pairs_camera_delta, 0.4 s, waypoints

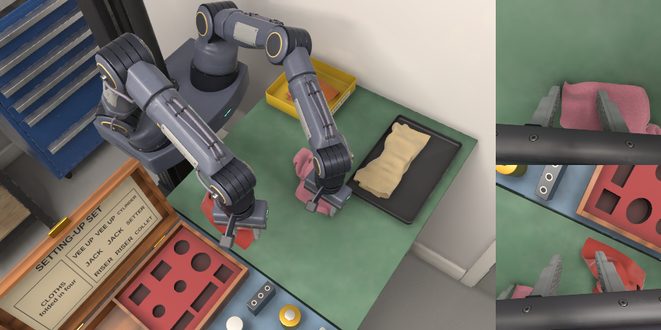R -5 154 1019, 10 55 83, -98 -7 17, 42. L 205 109 1192, 6 53 85, -78 -50 37, 46. Camera 1091, -10 -55 -83

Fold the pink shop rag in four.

R: position x=+0 y=+0 z=+0 | L: position x=+1 y=+5 z=+8
